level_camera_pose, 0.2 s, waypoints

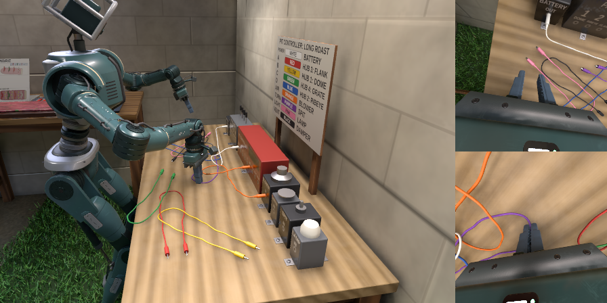R -102 566 1031, 9 100 -3, -35 0 -94, 3. L -187 443 1564, 40 91 6, 16 0 -99, 26. Base. Camera 579, 0 40 92, 100 -1 0
R474641508509600497465500406003 L453611641540591506516500401026 B500500500

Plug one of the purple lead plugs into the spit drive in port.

R475638506509600497464500407000
